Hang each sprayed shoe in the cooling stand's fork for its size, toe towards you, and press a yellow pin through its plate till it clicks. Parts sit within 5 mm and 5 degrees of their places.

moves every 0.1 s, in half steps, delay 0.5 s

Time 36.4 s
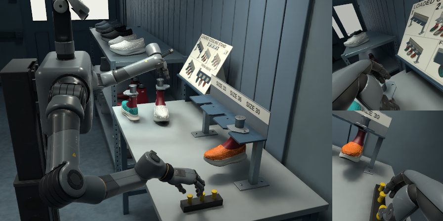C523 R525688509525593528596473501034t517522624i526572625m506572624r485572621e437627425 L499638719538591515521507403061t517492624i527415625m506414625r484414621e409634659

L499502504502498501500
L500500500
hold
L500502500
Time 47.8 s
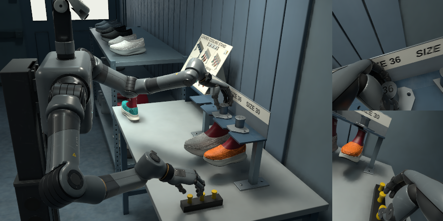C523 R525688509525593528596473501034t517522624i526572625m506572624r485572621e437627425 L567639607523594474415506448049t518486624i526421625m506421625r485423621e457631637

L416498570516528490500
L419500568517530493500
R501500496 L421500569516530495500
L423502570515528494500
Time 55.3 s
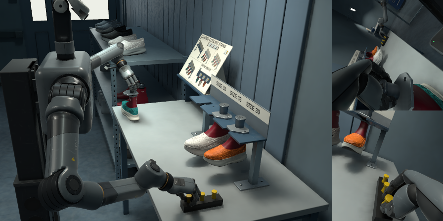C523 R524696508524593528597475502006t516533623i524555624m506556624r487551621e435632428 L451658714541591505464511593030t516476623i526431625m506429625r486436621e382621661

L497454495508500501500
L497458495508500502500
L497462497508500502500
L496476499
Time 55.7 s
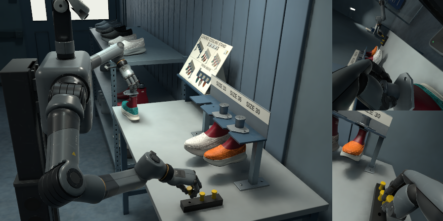C523 R524687508524593528597474502004t514535623i524552623m506558625r487550621e437626425 L452657715540591506464510593030t517476623i526431625m506430625r486437621e382621661

hold
Lt501462484i498523492m500510496
Rt510534482m500486493
L499492496504500501500
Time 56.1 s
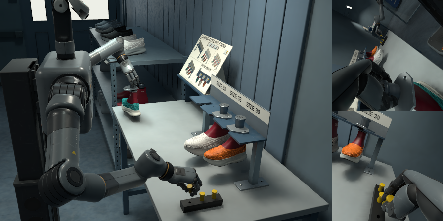C523 R524686508524593528597474502004t514535623i524553624m506558624r487550621e437625424 L452649714539591510464506593030t519477624i526431625m506431624r486437621e381619662

hold
R500502494 L499492496
Lt501462484
R500500494 L499492497
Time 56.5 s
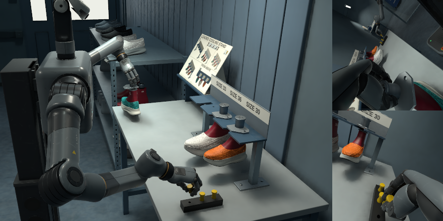C523 R524686508524593528597474502004t514535622i524553624m506558624r487550621e437625424 L452648715539591510464505593030t519477624i526431625m506431624r486437621e380618662

L499492497504500501500
hold
hold
L510488482504494501500
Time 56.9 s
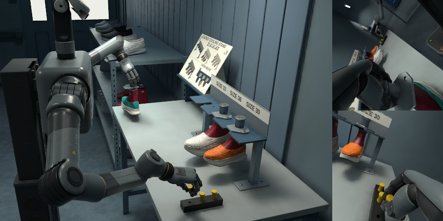C523 R524686508524593528597474502003t517536622i524554624m506558624r487550621e437625424 L452648714539592511464505593030t519477624i526431625m506431624r486437621e380618662

L526486464504484501500t501462485e477512486
L546486443504474501500e470516482
L561484429504468501500e469516479
L570482422504466501500e476514482
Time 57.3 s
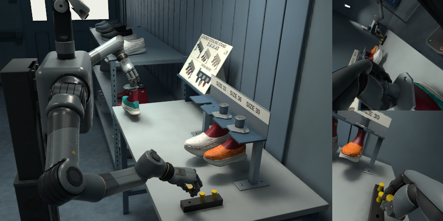C523 R525686508524593528597474502003t517536622i524554624m506558624r487550621e437624424 L452648714539592511464504593030t518477624i526431625m506431624r486437621e380618662

L575484419504464501500e485510487
Rt507533483m500485492 L578486420502462501500e494504494
L580488423502462501500e501496503
L580488421502464501500e510492509
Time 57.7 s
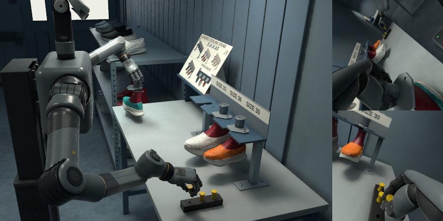C523 R524686508524593528597474502003t517536622i524554624m506558624r487550621e437624424 L459647706535592517450503587030t517477624i525431625m506431624r486437621e376621659

L578488420504464499500e520486517
L577488420504464499500e527486521
L575488419503464499500e546488526
L570488422503462499500e558486527
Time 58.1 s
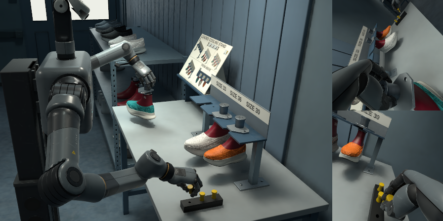C523 R525686508524593528597474502003t517536622i524554624m506558624r487550621e437624424 L476645690527593526428502570030t517477624i525431625m506431624r486437621e373623656

L567488423504462499500e573488528
L563488424504462501500e584490527
L560488427502462501500e596494521
L557486428502464501500
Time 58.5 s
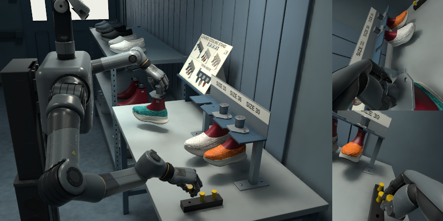C523 R525686508524593528597474502003t517536622i524554624m506558624r487550621e437624424 L493645673519592533412501547029t517477624i525431625m506430624r486437621e377621660

L555486427502464501500
L553486429502462501500
L553486433502464501500
L553484441502470501500
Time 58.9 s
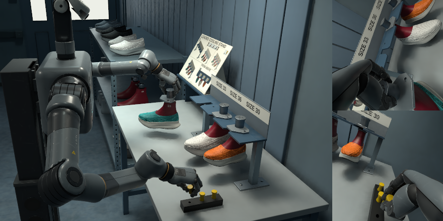C523 R525686508524593528597474502003t517536622i524554624m506558624r487550621e437624424 L508644657509592537402501520029t517477624i525431625m506430624r486437621e393619665

L550486451502474501500
L541490471502482501500
L531492489501492503500
L516492497499498502500
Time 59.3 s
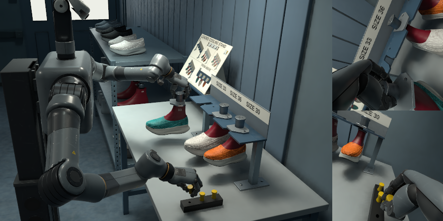C523 R525686508524593528597474502003t517536622i524554624m506558624r487550621e437624424 L520643642498592539400502491029t517477624i525431625m506430624r486437621e417622665

R497498501 L502492501
R497498501t506533484i499483493m500484492
hold
L499492496499500504500
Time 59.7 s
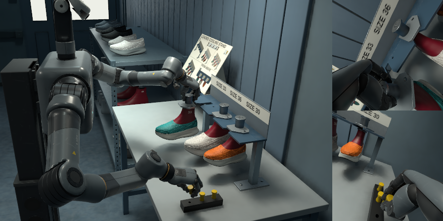C523 R525687507524593528597474502003t517536622i524554624m506558624r487550621e437624424 L530643634492592539404502474030t517477624i525431625m506430624r486437621e437625657

R499500497
L503494497497496503500
L509494499494492504500
L517494499494490504500
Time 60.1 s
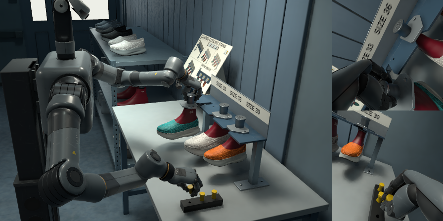C523 R525686508524593528597474502003t517536622i524554624m506558624r487550621e437624424 L531643634492592538404503473029t517477624i525431625m506430624r486437621e439625656

L523494501494490504500
L525494502
L525494506
L525496508
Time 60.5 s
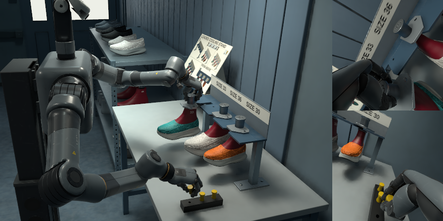C523 R525686508524593528597474502003t517535623i524553624m506558624r487550621e437625424 L532643634490593536404501471029t517477624i525431625m506430624r486437621e440625655

L530494510
L535494509500500500500
L537492510501500498500
L537492510502500494500
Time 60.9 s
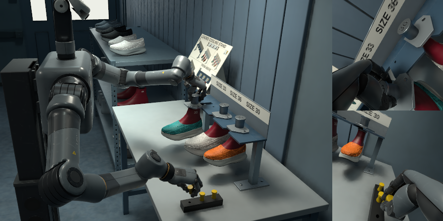C523 R525687508524593528597474502003t517535623i524553624m506558624r487550621e437625424 L538643635487594533406499466029t516477624i525431625m506430624r486437621e445625653

L537492510502500492500
L535492509502500492500
L531492508502500494500
L527492507501500496500t507462485i498521493m500512496
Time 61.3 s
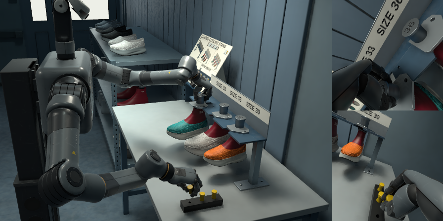C523 R525686508524593528597474502003t517535623i524553624m506558624r487550621e437625424 L545644637487594533406499466029t516477624i525432625m506430624r486437621e449624650

L525492506
L517492506
L508492502e499494504
Le499494504
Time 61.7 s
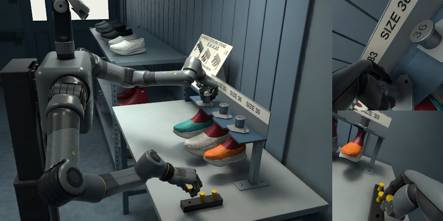C523 R525686508524593528597474502003t517535623i524553624m506558624r487550621e437625424 L553644640492594534406505466029t514477623i525432625m506430624r486437621e453623648

L506492502503500499500
hold
L506492502501500498500
L506498502499500496500t503479495i499511497m500506498
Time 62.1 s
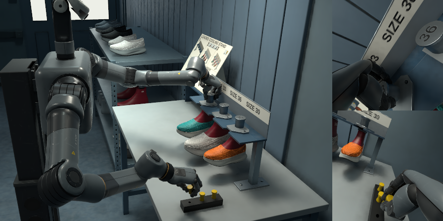C523 R524686507524593528597474502003t517535623i524553624m506558624r487550621e437625424 L557643641493594534406505466029t514477623i525433625m506430625r486437621e455622647

L504498501t500499500i500499500m500501500
L502498501t500501500m500499500r500499500
Lt500501500i500498500m500498500r500498500
Rt505534483i499484493m500484491 Lt500500499i500498500m500497499r500497500
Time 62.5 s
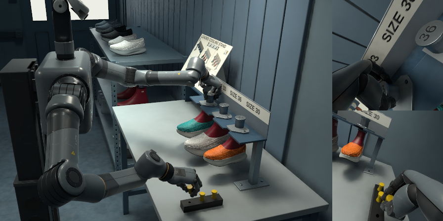C523 R524686507524593528597474502003t517535623i524553624m506558624r487550621e437625424 L557643641493593535406506466029t515478624i525433625m506431625r486437621e455621647

Lt500501499i500497500m500495499r500496500
L500496500t501506499i501492500m500489499r499489500
L496486499t502511500i501487500m500482499r499486500
R502490501 L494468498t502508500m500479498r499488500
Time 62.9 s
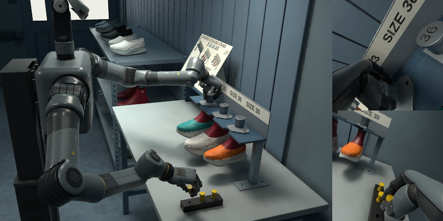C523 R524686508524593528597474502003t517535623i524553624m506558624r487550621e437625424 L557643641495594535406508466033t514481624i525432625m506431625r486436621e455622647

R502470501497498501500 L497448497m500481498r499491499
R505446504497496503500 L476444496500502500500t501500501m500484498
R511424510496494505500e539434483 L440460497500502500500m500487498r500498500e462496534
R519410519494492506500e552426488 L407484508498502499500m500500501e430508549
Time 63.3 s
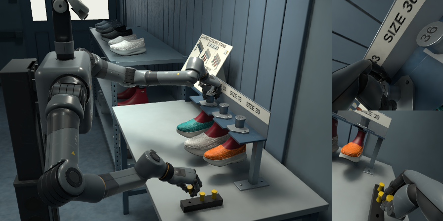C523 R524686508524593528597474502003t517535623i524553624m506558624r487550621e437625424 L556642641495594535406508466041t515484623i526426625m506428625r485428622e455622647

R524406529492490506500e558436498 L391498525496504494500t500499500m500509502
R531408535492490506500 L388508539496506492500t500508500i501492500m500502502r499492500
R539414542494492506500 L393516549496506492500t500513499i501486500m500494500r499486500
R550424548494492506500 L402526554496506492500t500518499i502482500m500486500r498483500
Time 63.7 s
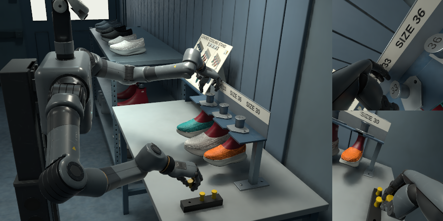C523 R525678508522594527597476504003t517535623i524553624m506558624r487550621e439620423 L552632640497593536406510467062t516491624i527417625m506407623r484417621e454619649

R559432551492490506500 L410532557497508491500t500516498i501487500m500485500r499486500
R562440556492490506500 L416536559495508490500i501492499e356514497
R562448560494492506500 L419540562495508490500i500496499r499494499e364524477
R566456563494492504500 L424546566497506491500
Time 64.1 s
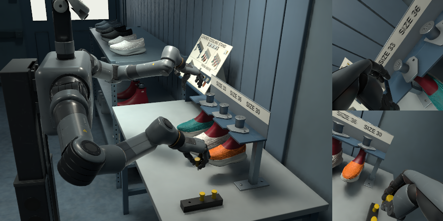C523 R531658514516596523597480512003t517536623i524553624m506558624r487550621e452606422 L530630646505594534406516470066t517494624i527413625m506410625r484413621e434622660

R569464567492492504500t506534483i499486494m500483490 L429550569497506491500
R573472566492494504500 L435556569497506491500r500499500
R575480566495494503500 L440562569498504493500
R575488566496494501500 L447568567498504493500
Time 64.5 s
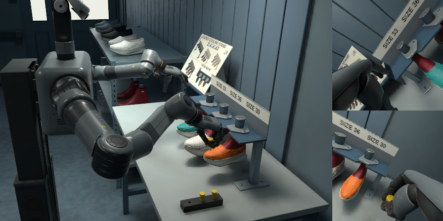C523 R544644526510598519597486520003t517536623i524553624m506558624r487550621e469607430 L511637659515594531406523476096t517512622i529396624m506394625r482396622e402624664

R578496565497496501500 L453574567498504493500
R571502559497498501500e540486583 L461572561499502496500
R561508551498498499500 L471568550499500497500
R549510537 L483556534
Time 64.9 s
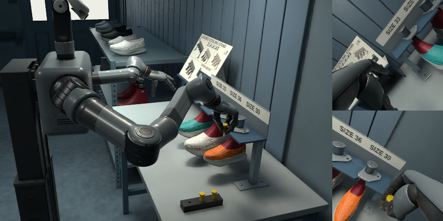C523 R557637539505599514596491525003t517536623i524553624m506558624r487550621e486608447 L497646672523593528407529480096t517512622i529395624m506393625r482393621e376629655

R535512522 L489540522
R522508511 L494522513
R510504503 L497508503
R503500499
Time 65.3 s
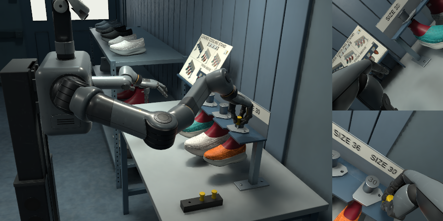C523 R573636553502599511595495529003t517536623i524553624m506558624r487550621e498606467 L487662687528592526407533482096t517512622i529395624m506393625r482393621e365629647

L500500500
L500500500
hold
R500500500
